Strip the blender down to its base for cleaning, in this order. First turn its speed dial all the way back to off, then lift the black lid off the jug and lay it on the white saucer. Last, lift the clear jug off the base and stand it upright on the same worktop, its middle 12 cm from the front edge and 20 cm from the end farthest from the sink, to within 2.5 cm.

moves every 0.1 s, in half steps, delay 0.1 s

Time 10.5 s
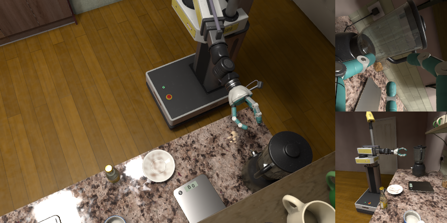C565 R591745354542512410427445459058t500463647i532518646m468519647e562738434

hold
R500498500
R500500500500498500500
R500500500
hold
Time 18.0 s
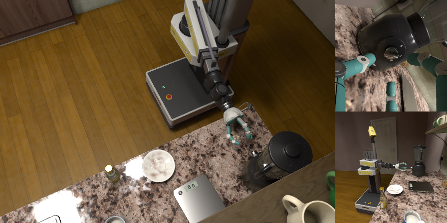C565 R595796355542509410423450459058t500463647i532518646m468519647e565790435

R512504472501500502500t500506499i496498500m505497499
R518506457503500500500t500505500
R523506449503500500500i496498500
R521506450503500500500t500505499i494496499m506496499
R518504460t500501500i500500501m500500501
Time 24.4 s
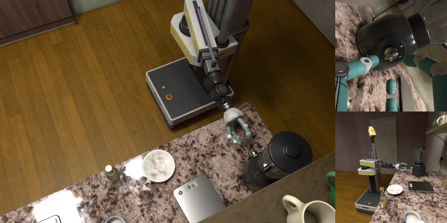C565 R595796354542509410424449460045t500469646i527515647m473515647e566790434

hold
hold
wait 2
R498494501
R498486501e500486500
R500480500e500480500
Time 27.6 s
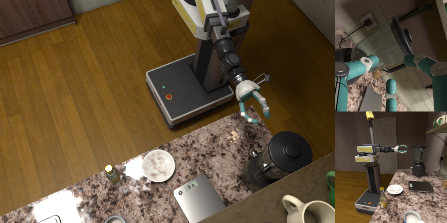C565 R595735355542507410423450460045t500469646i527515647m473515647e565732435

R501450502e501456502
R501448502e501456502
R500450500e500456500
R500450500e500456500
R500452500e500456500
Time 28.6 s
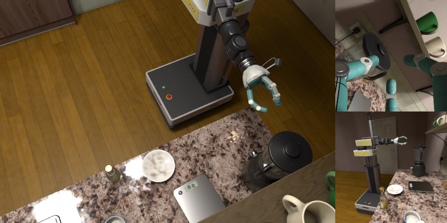C565 R595710355542507410423450460045t500469646i527515647m473515647e565707435

R500452500e500456500
R500454500e500456500
R500460500e500456500
R500466500e500462500
R500474500e500472500
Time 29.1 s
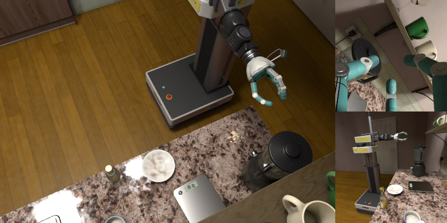C565 R595699355542509410423450459045t500469646i527515647m473515647e565695435

R500482500e500482500
R500490500e500490500
hold
hold
Rt500499500m499500500
R506504491503502500500t500496500i503502500m496502500
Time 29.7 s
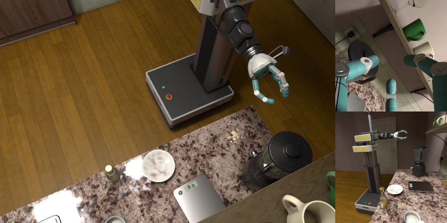C565 R595696355542509410423450459045t500469646i527515647m473515647e565690435

R510510480504504502500t500492500i506504500m493504500
R517516466508506504500t500490500i509505500m491505500
R521522458511508505500t500489500i510506500m491506500
R524524451511508505500
R525526445514508505500
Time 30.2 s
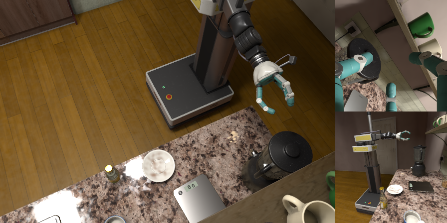C565 R599700347537516409423451460068t500458646i536521647m464521647e570690429

R528530440516510506500m498501500
R529534435516512506500
R530538429516512506500
R530540425519510506500
R523538432519506506500
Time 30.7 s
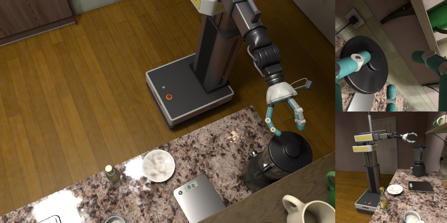C565 R607709329528530409422452460073t500455646i539522647m461523647e582690412

R516534447518502504500
R512528465515500504500
R509522474512500503500
R506518484510500503500
R503514488508500501500
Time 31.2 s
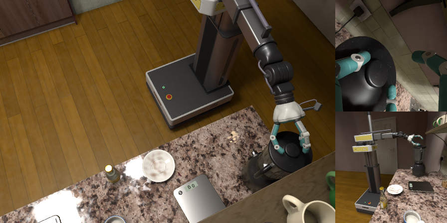C565 R610717317525544414423455455073t500455646i539523647m461523647e588690395

R501508494506500501500
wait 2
R500500500
Rt500501501i498499500m501499500
R500502500501500502500t500505501i495497500m504497500
R501504502t500508500i492496500m507495500
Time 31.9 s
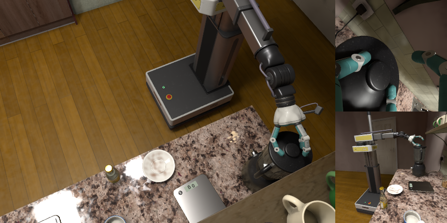C565 R610719316524547415423456454072t500456647i538522647m462522647e589690393

R501506502504500502500t500510500i491495500m510494500
R500506500t500511500i490494500m511494500
Rt500511500i490494500m499500500
R502502499t500506498i493496497m508493497
Rt500512495i486492493m518486492
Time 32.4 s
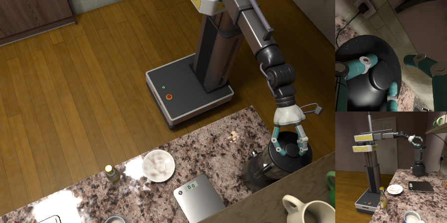C565 R611720317524548416423457453050t500468648i525515647m468522647e589690393

Rt500516492i481489489m527480487
Ri485491492m525481488
Rt500520493i489494495m526479488
Ri496498499
Rt500518494i499499501m523477489
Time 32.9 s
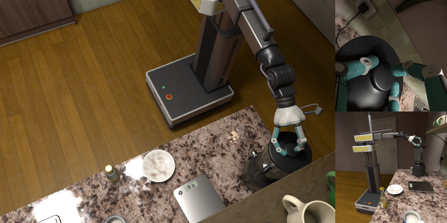C565 R611720317524549416423457453033t500469645i506504637m473523646e590690392

hold
R502494499497500500500
R502488499494500499500m522475488
R503480500490500497500
R500470503485500496500
R497464507482500496500t500520493m520474489
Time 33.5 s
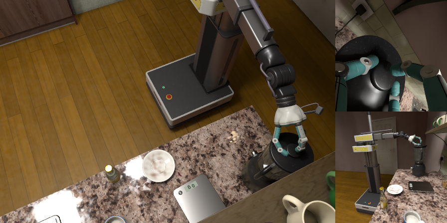C565 R611718316524545414423456455032t500469646i506503638m474523646e590690393

R496462508481500494500
R492468506484500494500
R484476504488502497500m519473488
R464484501493504497500
R444490501497508500500
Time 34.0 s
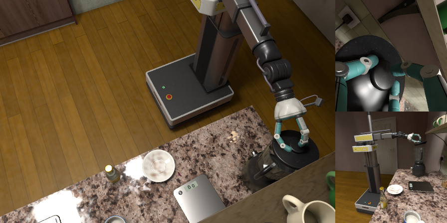C565 R609710318526531408421453462032t500468646i506503638m474522646e587690398

R423496499498510501500
R407498498498512501500
R394500500500514500500t500520492m518472488
R385500504500516500500
R378500509500516500500
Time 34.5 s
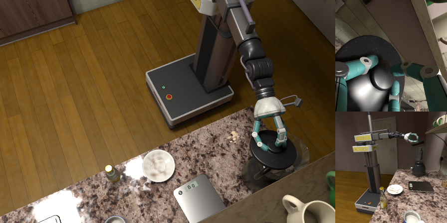C565 R588708317517529406417452470033t500468646i506503638m474522646e573690400

R378500512500516500500
R384500514500516500500
R396500516500514500500
R410498515500512500500
R424498515500512500500m517472488
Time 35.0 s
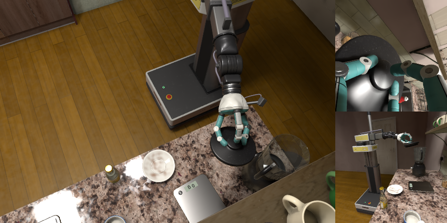C565 R556708321504530405414452482033t500468646i506503638m473521646e554690404

R445500513500508500500
R460500509500506500500
R476500505
hold
hold
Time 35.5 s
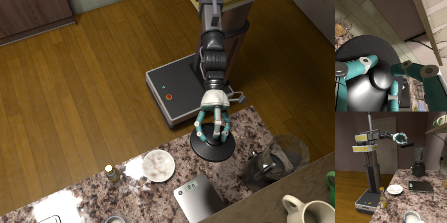C565 R542708323498529404413453488033t500467646i506503638m472520647e545690407

hold
R500502500
R500510500t501521492m517472488e501510502
R501524502e501526502
R501540502e501538502
R498550501e500544500
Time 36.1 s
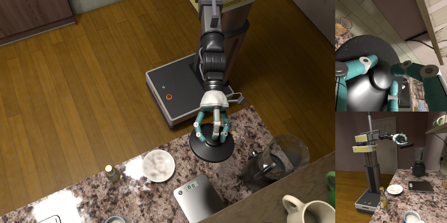C565 R542711323497529404413453488033t500467646i506503638m472520647e545693407

R498558501e500546497
R500556500e500544497
R500550500e502544499
R500548500e500544500
R498548501e500544500
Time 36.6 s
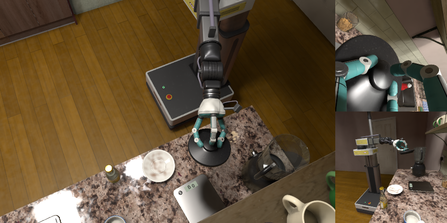C565 R542724323497531405413453487034t500467646i506503638m471519647e545705407

R500550500e502544499
R500550500e502544499
R500548500e500544500
R498542501e501544502
R498530501e501536502
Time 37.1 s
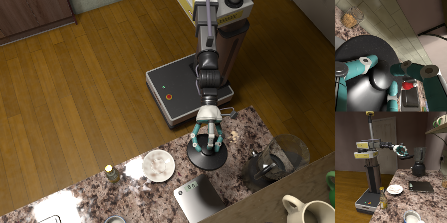C565 R542737323497531405413453487034t500467646i506503638m471519647e545718407

R501514502
hold
hold
hold
hold
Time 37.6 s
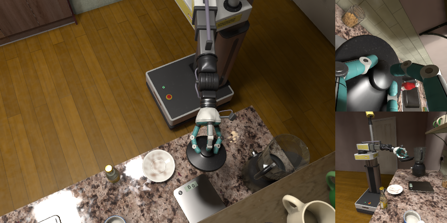C565 R542740323497530404413453488034t500467646i506503638m471519647e545722407

R484504499503502500500
R467508499504504499500
R450514499507506500500
R434516501509510499500
R418520502512512499500
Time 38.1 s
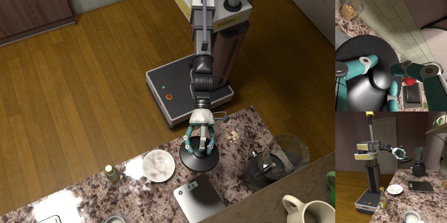C565 R534743323494533406412453489034t500467646i506503638m471519647e541722406

R409524504512512499500
R404526507513514498500
R405524509513514498500
R415522512512512499500
R427520511512510499500
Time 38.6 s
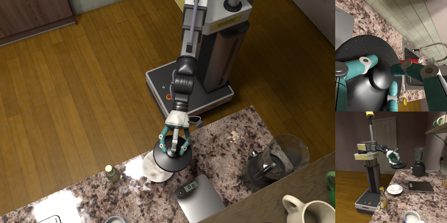C565 R510749325484544412411456494034t500467646i506503638m471519647e526722404

R445514510509508499500
R463508507504506499500
R482504506
R494502502
hold
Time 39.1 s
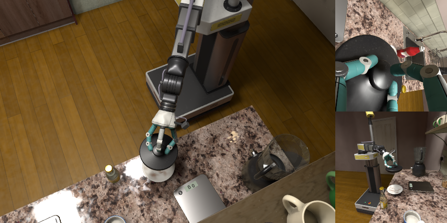C565 R499752327480549415410457496034t500467646i506503638m471519647e517722404

hold
R501502502
R501510502e503510500
R500520500e502522499
R500532500e500532497
R500542500e500540497
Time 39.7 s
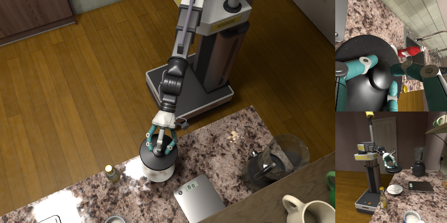C565 R499754327480548415410457497034t500467646i506503638m471519647e517725404

R500552500e500544497
R500560500e498546494
R500556500e499544496
R500550500e500544497
R500552500e500544500
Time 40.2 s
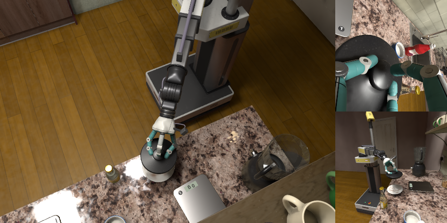C565 R499767327480550416410457496034t500467646i506503638m471519647e517737403

R500552500e500544500
R500550500e500544500
R501550502e500544500
R500550503e500544500
R498552501t501521492m517473489e500544500
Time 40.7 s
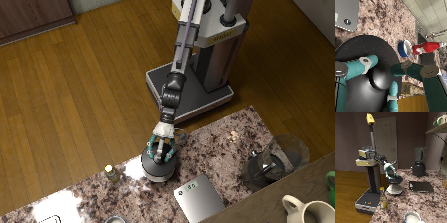C565 R499780327480550416410457496034t500467646i506503638m471519647e517749403

R500550500e500544500
R500548500e502544499
R500550500e500544500
R500552500e499544498
R500552500e500544500
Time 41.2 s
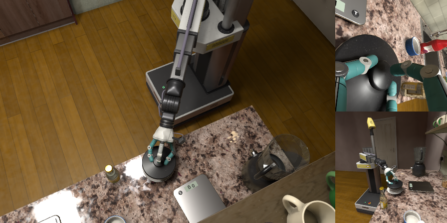C565 R499792327480550416410457496034t500468646i506503638m469519647e517762403

R501546502e501544502
R501536502t501521492m520474488e501544504
R500524500e502530503
R500510500
hold
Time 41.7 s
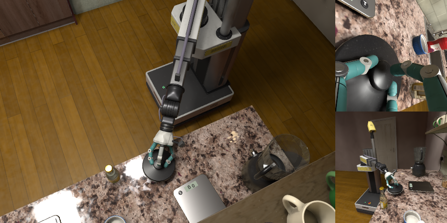C565 R499802327480548414410456497034t500469646i506503638m470520647e517773404

hold
hold
R500502500500500500500t501512496m515484494
R500498500498500501500t500502500m502497500
R500496500t500499500m499500500
R500494500498500501500i501501500
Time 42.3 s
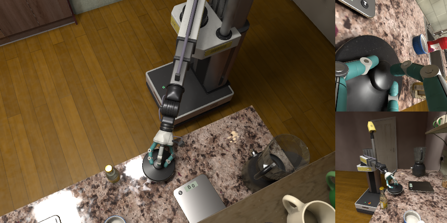C565 R499802327480547414410457497034t500469646i506503638m471522647e517773404

R501494502497500500500t500499499i502501500m500499499
R501494502497500500500m500500499
R500496500498500501500t500497500i504502501m497501500
Rt500492500i514508505m493502499
Rt500488500i523514507m490502499
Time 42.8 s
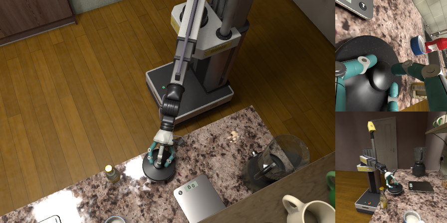C565 R499801327480546413410456498039t500466646i508505638m468523647e518773405

Rt500491501i525514507m493501500
Rt500496500i519511504m497500500
Rt500498501i511506502m499499500
R498498501t500497501i505503501
R498488501m499498500e498486501
